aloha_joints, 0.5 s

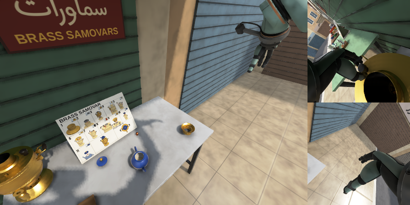R joints 125 80 -105 83 -136 114 -138, 519 -439 577, 0 0 -100, 50 -87 1, 81, tips 13 -10 103, 18 89 104, 3 90 105. L joints 30 74 -28 75 91 -127 161, 397 632 245, 0 0 -100, 45 -89 0, 29, tips 13 -19 105, 20 -60 106, 6 -60 105. Torso joints 319. Base. Camera 110 -8 744, 80 -9 -60, -10 -99 1
[0.522, 1.296, -0.491, 1.304, 1.580, -2.219, 2.810, 0.35, 0.013, -0.019, 0.105, 0.020, -0.060, 0.106, 0.006, -0.060, 0.105, 2.177, 1.401, -1.832, 1.441, -2.374, 1.987, -2.405, 1.00, 0.013, -0.010, 0.103, 0.018, 0.089, 0.104, 0.003, 0.090, 0.105, 0.319, 0.000, 0.000, 0.000]

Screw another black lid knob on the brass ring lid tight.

[0.522, 1.297, -0.491, 1.305, 1.580, -2.219, 2.810, 0.04, 0.014, -0.039, 0.100, 0.019, -0.046, 0.103, 0.005, -0.047, 0.103, 2.177, 1.401, -1.832, 1.441, -2.374, 1.986, -2.405, 1.00, 0.013, -0.010, 0.103, 0.018, 0.089, 0.104, 0.003, 0.090, 0.105, 0.319, 0.000, 0.000, 0.000]
